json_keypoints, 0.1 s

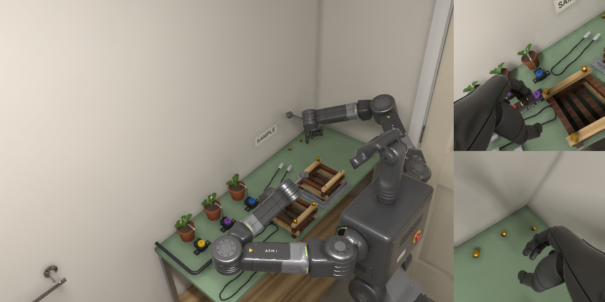R 584 -406 92, 10 5 -99, 30 -96 -2, 26, tips 15 26 125, 23 67 125, 6 67 126, -10 40 66, -21 39 60. L 377 81 162, -1 -17 -98, -100 5 0, 40, tips 15 -19 125, 24 -74 125, 7 -74 125, -10 -41 66, -21 -39 59. Base. Camera -375 939 1391, 59 -51 -63, -71 -70 -10
{"right": {"points": [571.5, -412.0, 211.5, 576.9, -384.0, 92.7, 590.6, -428.3, 91.9], "thumb": [14.9, 25.7, 124.8], "index": [23.3, 66.8, 125.5], "middle": [5.9, 67.5, 125.5], "ring": [-9.6, 39.8, 66.4], "little": [-21.4, 38.8, 59.9]}, "left": {"points": [378.6, 101.6, 280.5, 347.1, 82.4, 162.5, 407.0, 79.5, 162.2], "thumb": [15.2, -19.4, 124.6], "index": [23.8, -74.3, 125.3], "middle": [6.6, -74.4, 125.0], "ring": [-9.9, -40.7, 66.3], "little": [-21.1, -39.5, 59.3]}, "base": [0.0, 0.0, 0.000]}

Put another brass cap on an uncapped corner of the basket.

{"right": {"points": [612.2, -444.2, 191.2, 621.4, -414.2, 73.0, 640.1, -457.0, 72.9], "thumb": [14.8, 25.5, 124.9], "index": [23.3, 66.9, 125.5], "middle": [5.9, 67.6, 125.5], "ring": [-9.7, 40.2, 65.9], "little": [-21.2, 38.9, 60.0]}, "left": {"points": [378.5, 101.7, 280.6, 347.1, 82.5, 162.6, 406.6, 79.5, 162.2], "thumb": [15.3, -19.3, 124.6], "index": [23.8, -73.9, 125.3], "middle": [6.6, -74.5, 124.9], "ring": [-10.0, -40.7, 66.4], "little": [-21.4, -39.6, 58.9]}}
